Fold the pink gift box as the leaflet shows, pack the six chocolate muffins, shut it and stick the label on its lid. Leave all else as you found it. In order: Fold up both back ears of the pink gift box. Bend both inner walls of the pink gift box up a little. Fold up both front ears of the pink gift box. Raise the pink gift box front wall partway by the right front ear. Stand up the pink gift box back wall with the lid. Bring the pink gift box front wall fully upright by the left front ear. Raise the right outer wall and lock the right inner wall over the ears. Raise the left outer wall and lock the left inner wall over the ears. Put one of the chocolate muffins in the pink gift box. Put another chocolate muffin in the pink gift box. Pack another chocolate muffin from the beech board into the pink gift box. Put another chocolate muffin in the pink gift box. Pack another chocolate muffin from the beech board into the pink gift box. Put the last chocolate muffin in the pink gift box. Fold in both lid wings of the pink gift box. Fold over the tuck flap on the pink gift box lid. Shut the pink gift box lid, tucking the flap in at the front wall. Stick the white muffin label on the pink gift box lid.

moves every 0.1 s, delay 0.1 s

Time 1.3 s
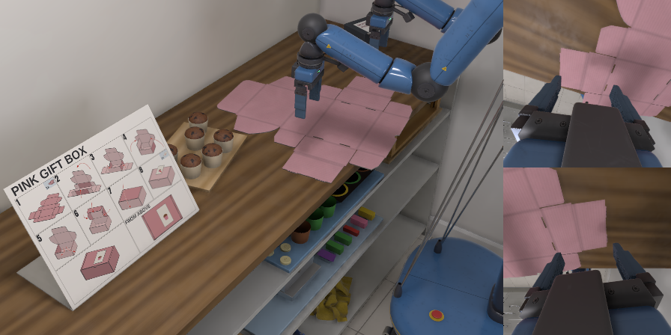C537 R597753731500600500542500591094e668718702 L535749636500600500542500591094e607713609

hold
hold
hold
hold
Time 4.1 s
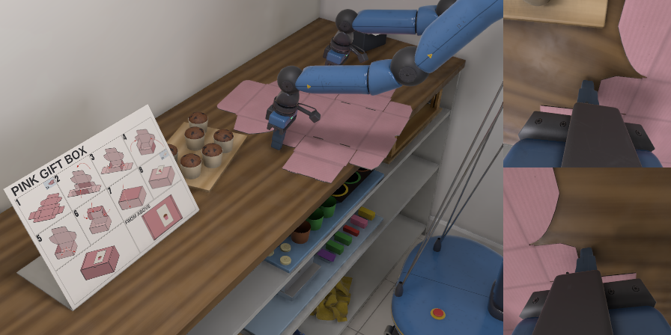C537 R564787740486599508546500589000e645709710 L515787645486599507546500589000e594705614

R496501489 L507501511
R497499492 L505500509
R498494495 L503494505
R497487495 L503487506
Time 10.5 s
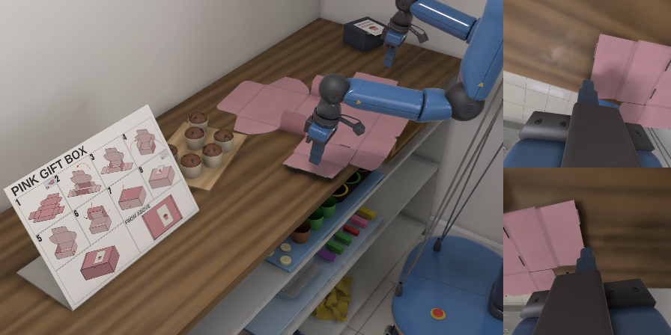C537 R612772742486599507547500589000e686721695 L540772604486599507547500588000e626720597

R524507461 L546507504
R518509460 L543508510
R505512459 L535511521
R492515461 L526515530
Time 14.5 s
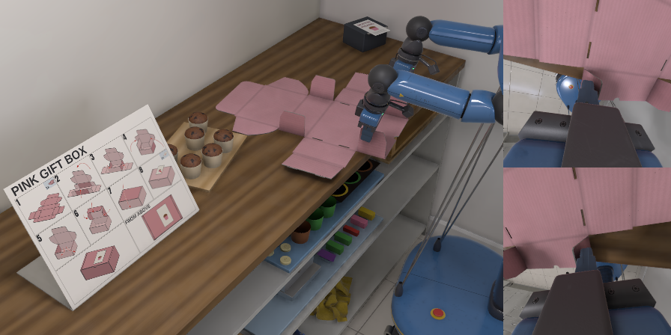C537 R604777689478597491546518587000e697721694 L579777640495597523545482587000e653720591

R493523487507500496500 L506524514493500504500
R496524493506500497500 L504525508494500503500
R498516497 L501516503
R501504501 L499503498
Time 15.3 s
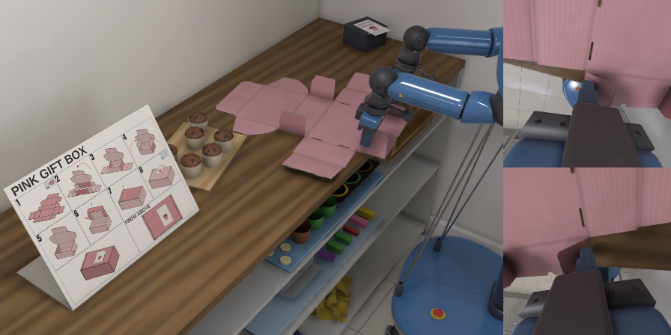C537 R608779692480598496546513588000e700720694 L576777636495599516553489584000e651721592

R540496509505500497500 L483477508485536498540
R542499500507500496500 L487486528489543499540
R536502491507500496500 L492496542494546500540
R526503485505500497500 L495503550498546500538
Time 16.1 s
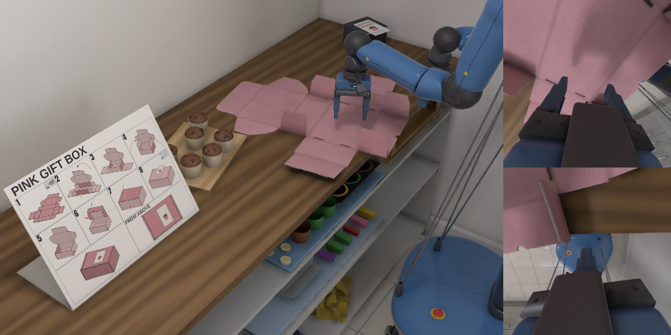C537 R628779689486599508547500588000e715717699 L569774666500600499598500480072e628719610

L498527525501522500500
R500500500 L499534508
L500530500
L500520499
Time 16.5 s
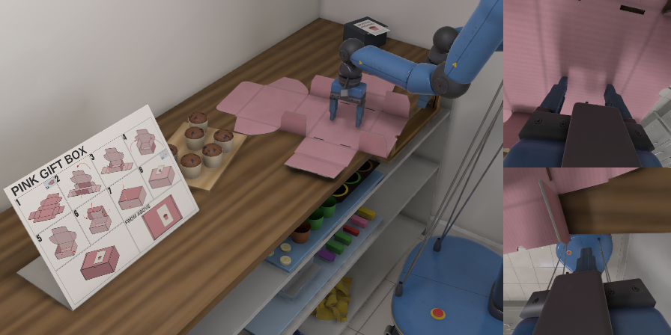C537 R628779690486599508547500588000e715717699 L569786676501600499588499453072e622716618

L500512499501500500500
hold
L501512498
hold
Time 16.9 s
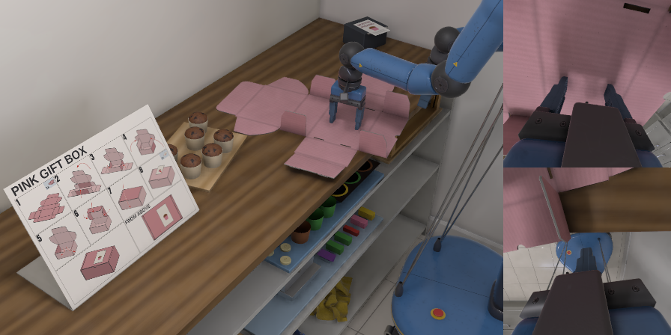C537 R629779689486599508547500588000e715717699 L568787676500600500589500454072e622716618

hold
hold
R498500501
R497500501
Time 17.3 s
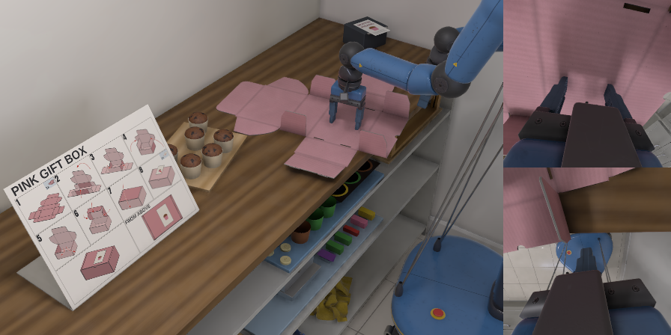C537 R629778689486599508547500588000e715717699 L568787676500600500589500454072e622716618

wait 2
R498500501
hold
R494500498
R488500493500499499500
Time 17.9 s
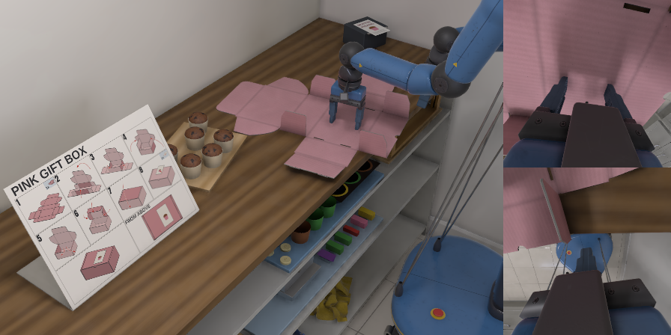C537 R628778689486599508547500588000e715717699 L568787676500600500589500454072e622716618

R484501490
R483501489500499500500
R485499492499499500500
R491498498
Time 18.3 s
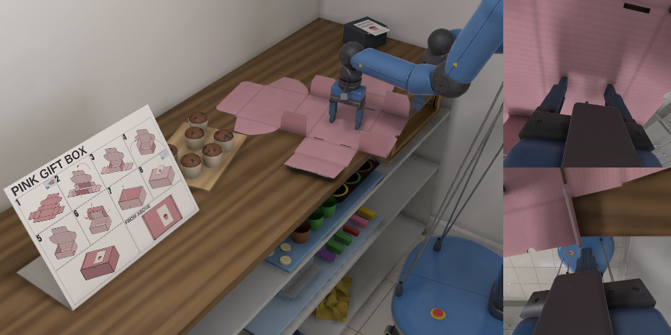C537 R623778685486599508546500589000e708718699 L568787676500600500589500454072e622716618

R494496502
R493492504500500499500
R489488505
R484483507499500499500
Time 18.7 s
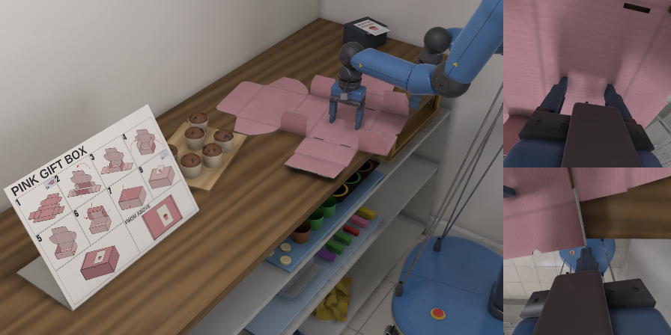C537 R620776685487599507545500589000e705719698 L568787676500600500589500454072e622716618

R479481510499500498500
R473482513499500498500
R469485515499500498500
R467490516499500498500
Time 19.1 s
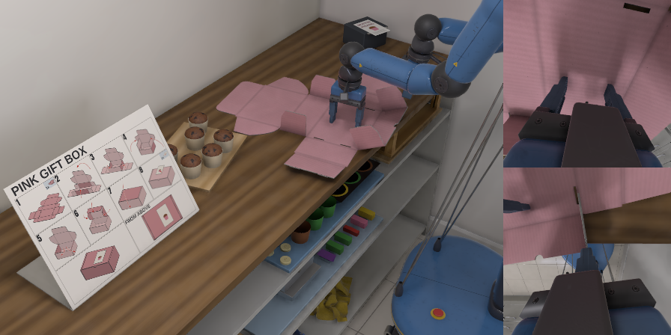C537 R612767689490599505545500589000e694721695 L568787676500600500589500454072e622716619

R467496516499500498500
R468502516499500497500
R471506515
R476509513499500498500
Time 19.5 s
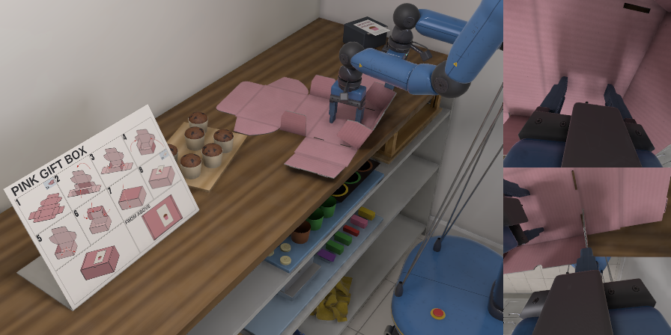C537 R601764694493600503545500589000e683721694 L568787676500600500589500454072e622716618

R489500506500500501500
R507482497503500506500
R503475499504500508500
R479485511503500505500
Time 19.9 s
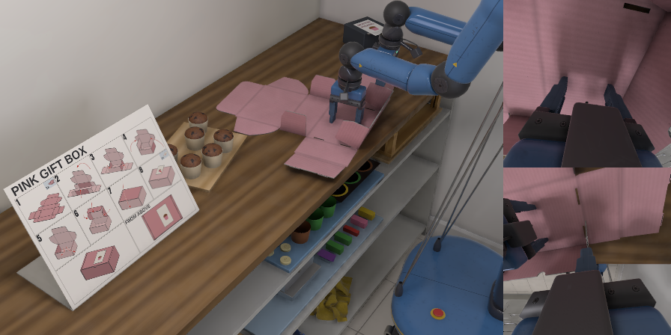C537 R598760696489599505544500590000e682721694 L568787676500600500589500454072e622716618

R457497521
R449502524
R449502524
R451502524
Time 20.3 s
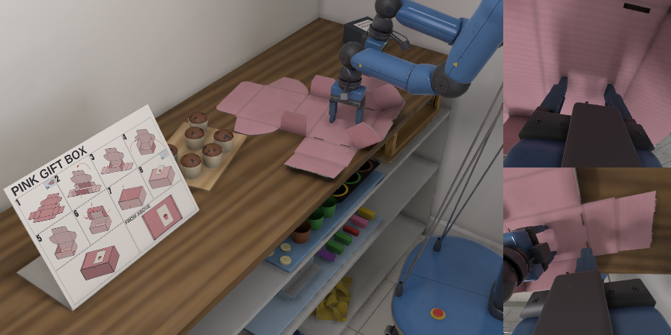C537 R581758705486599507545500589000e663718696 L568787676500600500589500454072e622716618

R451502524
R451503524
R450503524
R450503523
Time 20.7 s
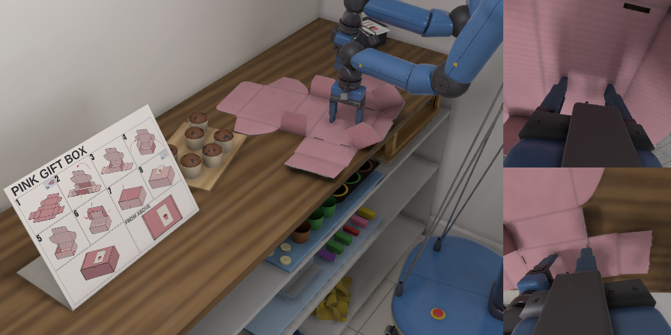C537 R563759714486599507545500589000e648712699 L568787676500600500589500454072e622716618

R454507522
R461516519
R470527515
R483539507
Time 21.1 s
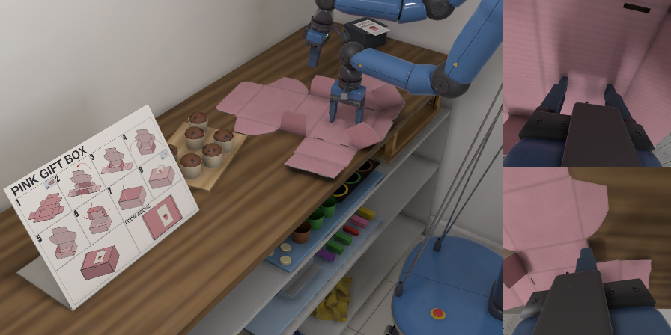C537 R544762723487599507545500589000e629699705 L568787676500600500589500454072e622716618

R496543501
R506529497
R510510495
R509502496
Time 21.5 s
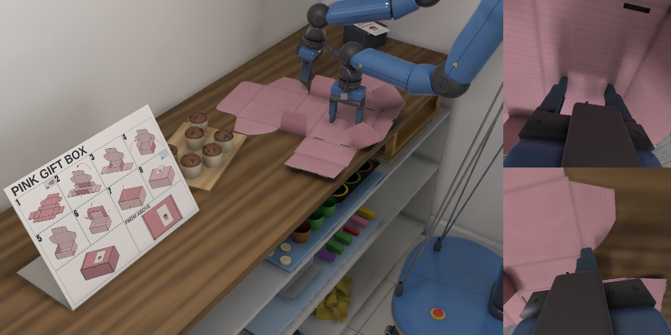C537 R541777725486599507545500589000e623693707 L568787676500600500589500454072e622716618

R505499498500500501500
R505497497
R506493496501500501500
R511488494501500502500
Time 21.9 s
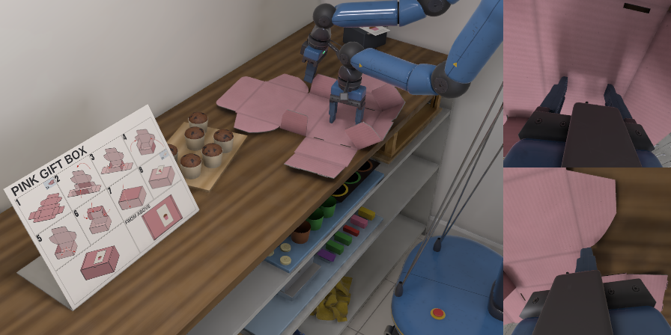C537 R544774723484598508545500589000e631700704 L568787676500600500589500454072e622716618

R516484492501500502500
R523485489501500502500
R528487487501500503500
R531492486502500503500
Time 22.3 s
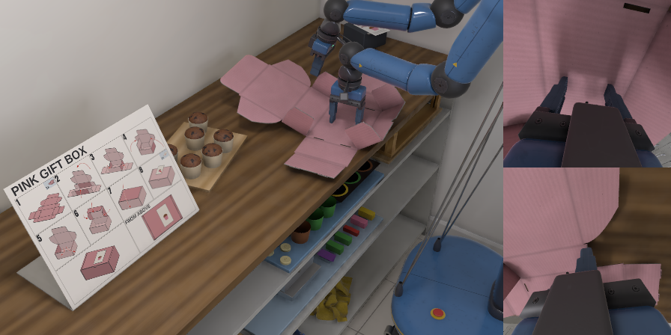C537 R549767720478597510545500590000e640707702 L568787676500600500589500454072e622716618

R531497485502500502500
R531502486501500502500
R529507487501500502500
R525511489501500502500
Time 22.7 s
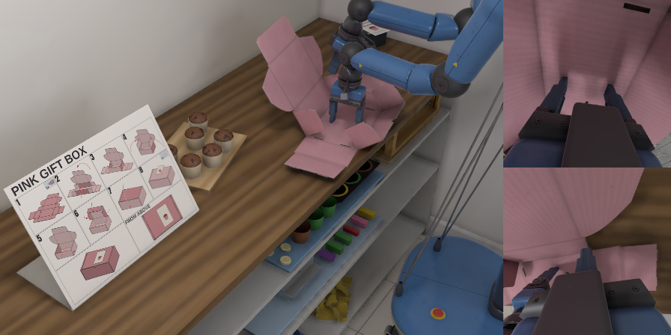C537 R562762714472595514545500590000e657716698 L568787676500600500589500454072e622716618

R518513491501500502500
R510515495
R502516499
hold
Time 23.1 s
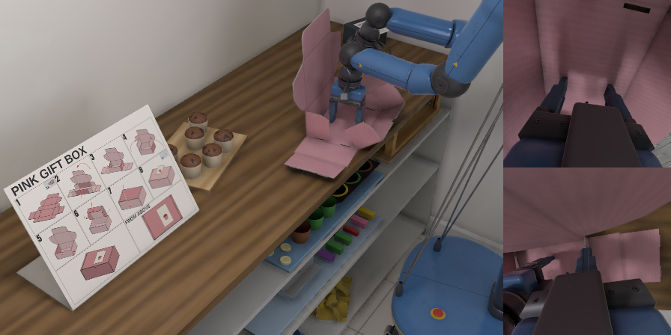C537 R571765710468593516545500590000e668719696 L568787676500600500589500454072e621716619

hold
R496513503
hold
L502508497500500501500
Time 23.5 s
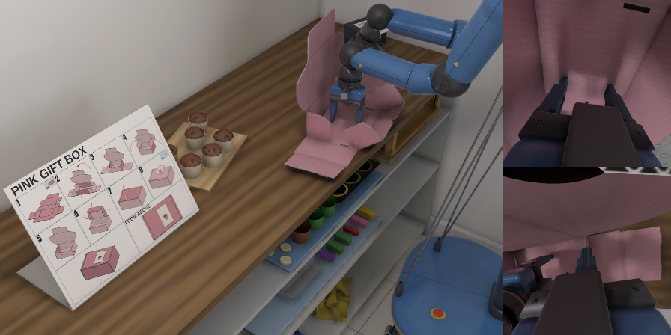C537 R571765709469594515545500590000e668719696 L568787676500600500589500453071e621716619

L503492491502499504500
L505474484503499506500
L503460483504499508500
L504459482504499508500
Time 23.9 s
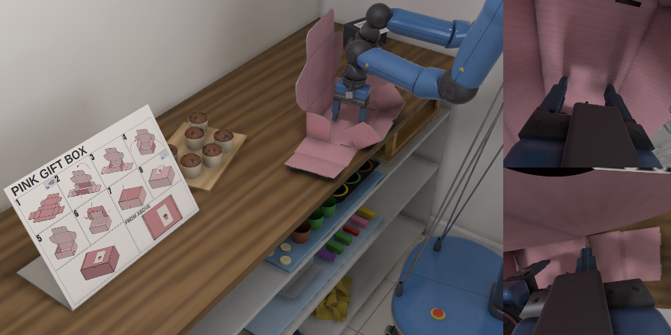C537 R571765709469594515545500590000e668719696 L570779671493600503588508454072e630719610

L506463477504499507500
L508469471503499506500
L511479465502499504500
L513487461501499503500
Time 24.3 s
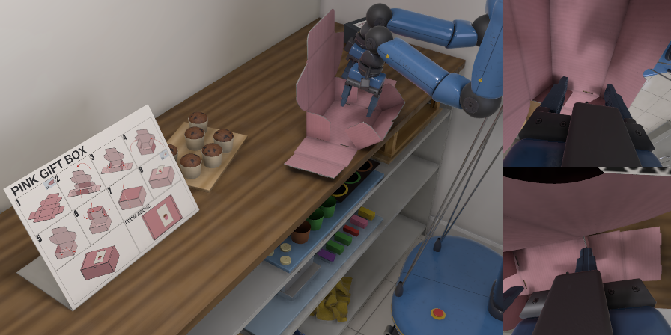C537 R571765709469594515545500590000e668719696 L575763660483598509587520456072e641721598

L515490459501499503500
L512494461501500503500
L499507470501500502500
L486518481
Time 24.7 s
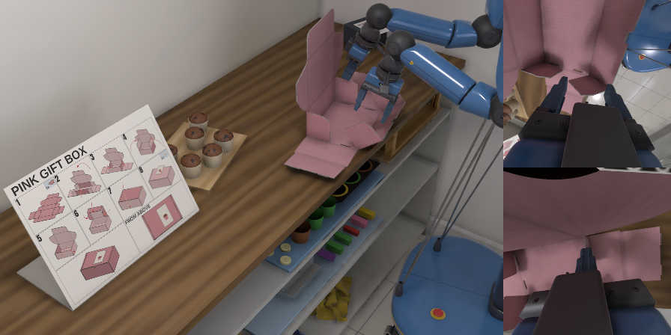C537 R571765709469594515545500590000e668719696 L581759644478597511587525456072e652720588

L479514496500500501500
L476504507
L475497512
L475496513
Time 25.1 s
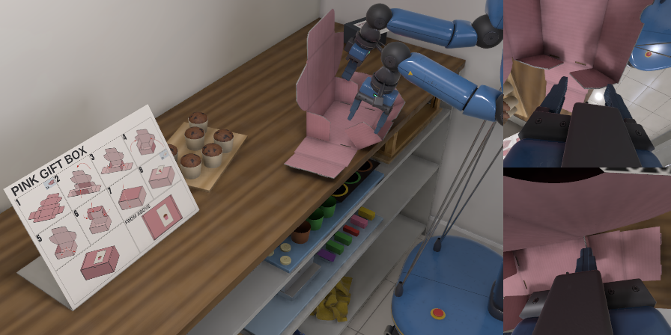C537 R571765709469594515545500590000e668719696 L574764640476596513586527457072e652720590

L473499513
L473503513
L474506512
L476509511499499499500
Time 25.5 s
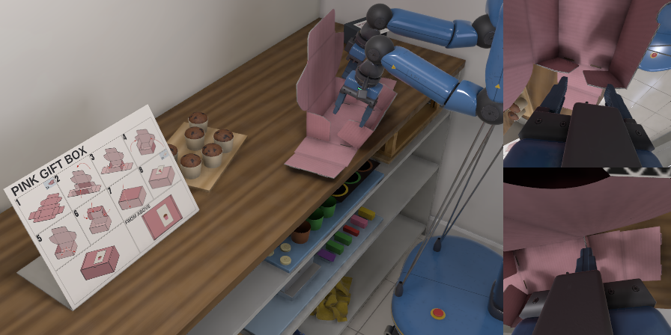C537 R571765709469594515544500590000e668719696 L564762645477596512586526457072e642721596

L479511510498499497500
L483512509497500494500
L490513506496500491500
L495513503495500489500
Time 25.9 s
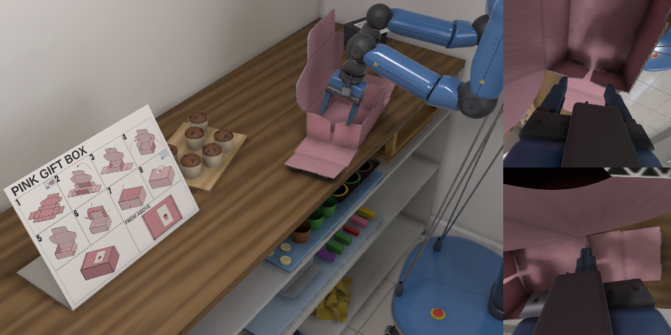C537 R571765709469594515544500590000e668719696 L555764649483598509588519456071e630720604

L498514502494500488500
R498510505500500499500 L499513501494500489500
R506500514498500495500 L499511501497500493500
R515491524496500491500
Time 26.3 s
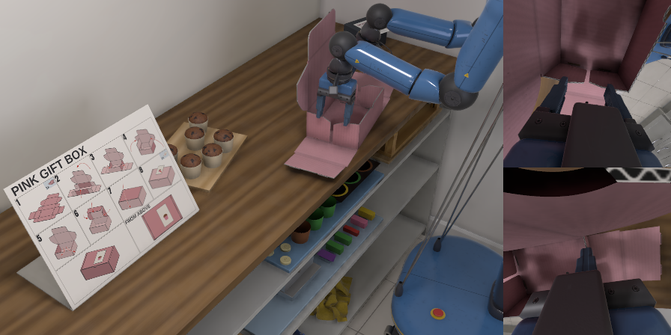C537 R572765710470594515544500590000e668719696 L555766650498600501589502455071e623718608

R525493534495500489500
R531503540495500489500
R531512543497501493500
R528517544
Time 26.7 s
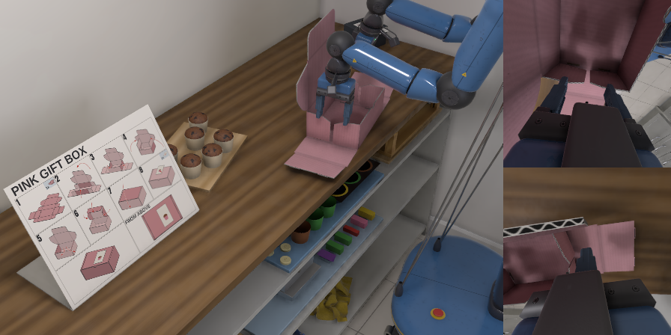C537 R583763723484598508544500590000e668719699 L555766650499600501589502455071e622718608

R526519544500500499500
R526521543
R523526539
R519532531
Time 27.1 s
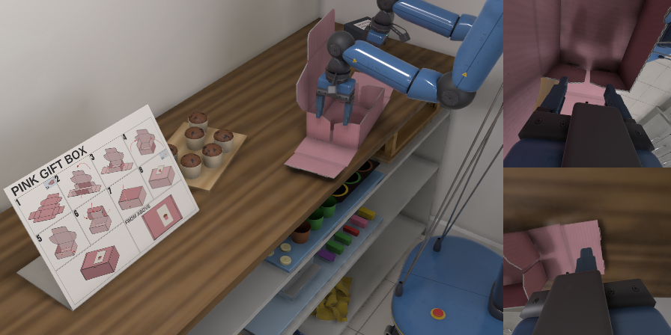C537 R598772744486599507545501589000e675720701 L555766650499600501589502455071e623718608

R509535517
R500533505
R497520500
R498507500
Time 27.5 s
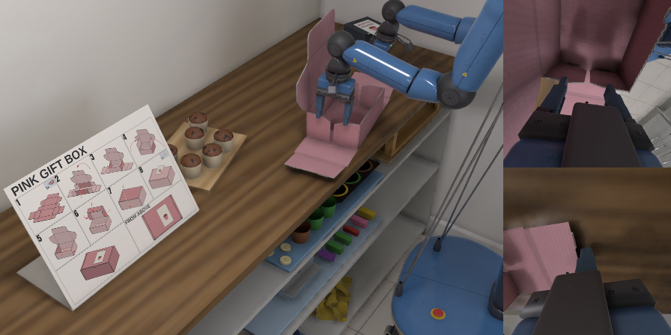C537 R602785750486599507545500589000e676720702 L555766650499600501589502455071e623718608

R498502500 L500511500
hold
R497501499
R495501495
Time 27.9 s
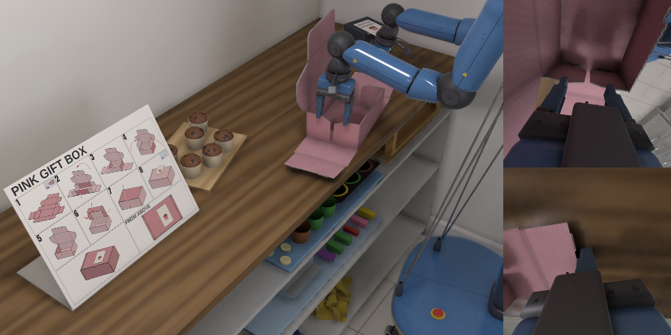C537 R602786750486599507545500589000e676720702 L555766650498600501589502455071e623718608

R493499491499500500500
R493493492494500503500
R494487493488499505500
R492482489483500507500
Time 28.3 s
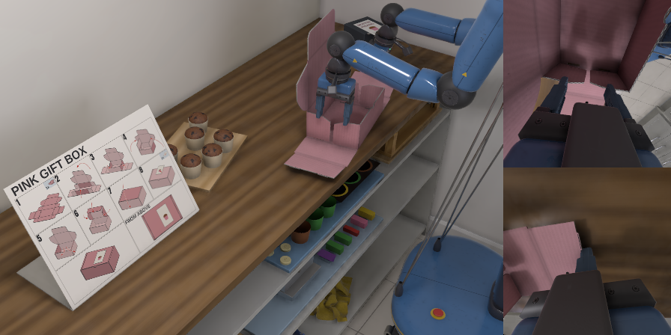C537 R600784747483598502545506589000e676720702 L555766650498600501589502455071e623718608

R490479484481500509500 L500511500499500498500
R487481478480500510500
R485487473481500508500
R485497473487500505500
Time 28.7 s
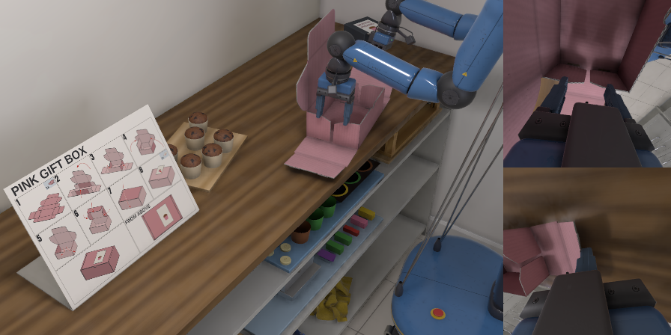C537 R597775739470592475542536583000e676720704 L555766650498600501589502455071e623718608

R486508475494500503500
R489521482499500500500
R491531485501499499500
R492527490500499500500
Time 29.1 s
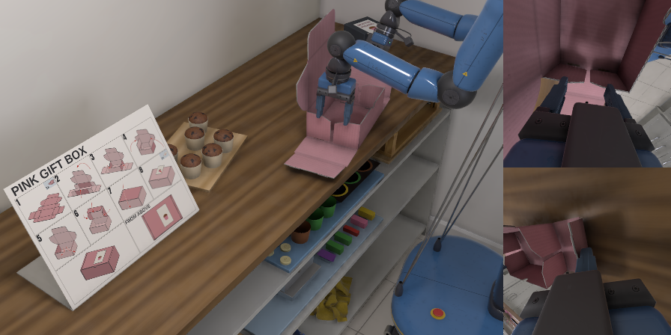C537 R593778731467589468540544580000e675720703 L555766650499600501589502455071e622718609

R494503496497500502500
R495489495492501504500 L499511499
R494482492489500505540
R492478488489500505540
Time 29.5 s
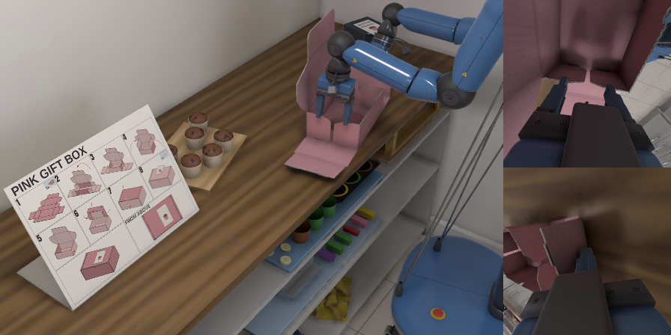C537 R591778728464585462538551577000e675720704 L555766650498600501589502455071e622718608

R490478485490500505540
R490482485492500504540
R491488487494500502540
R493495490497500501533
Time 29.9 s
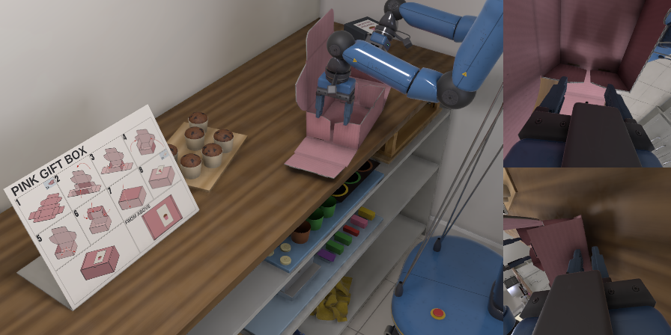C537 R589770723459577452535562570028e676720703 L555766650499600501589502455071e622718608

R494499493
R495502496
R495504496501500499500
R493503490504500498500
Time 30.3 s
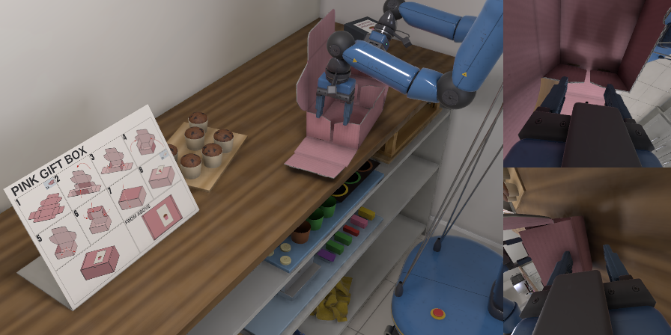C537 R587768720458575450534565569061e676720703 L555766650499600501589502455071e623718608

R489500484507500497500
R487496479510500495500
R486493476512500494500
R485494473513500493500
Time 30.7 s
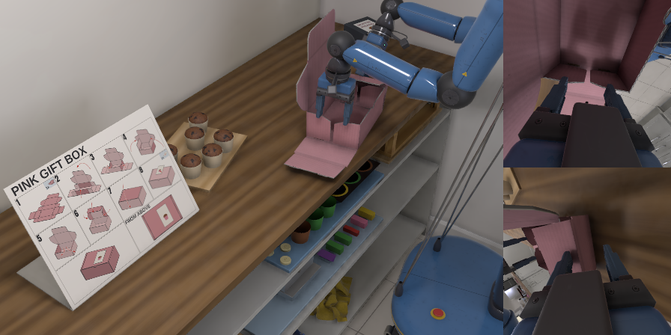C537 R583766713462582458537555575061e676720700 L555766650498600501589502455071e622718608

R484497473514500493495
R486502476515500493500
R488507482515500493492
R492513490514500493500
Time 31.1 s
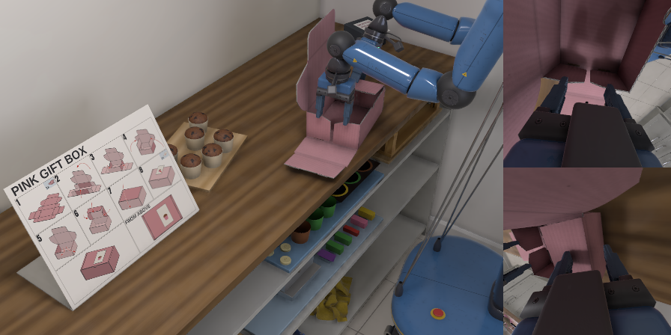C537 R578765703470592475541537583060e672720698 L555766650498600501589502455071e622718608

R496518498513500494495
R499522501511500494500
R498525501510500495495
R498525502509500496500
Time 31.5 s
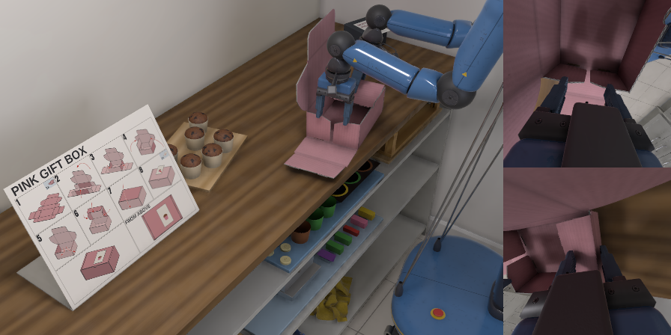C537 R578772701480598496544513589044e667719696 L555766650498600501589502455071e622718608

R498524502507500496491
R499520504506501497500
R499517503504500498490
R500514505502500498490
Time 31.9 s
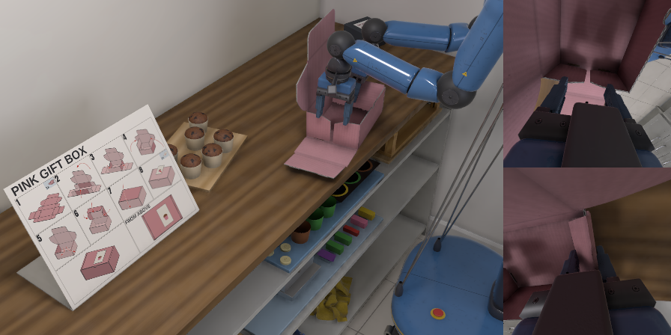C537 R578779702485599505545502589036e666718695 L555766650498600501589502455071e622718609

R500512504500500499490
R500511505500500499490
R501509506501500499485
hold
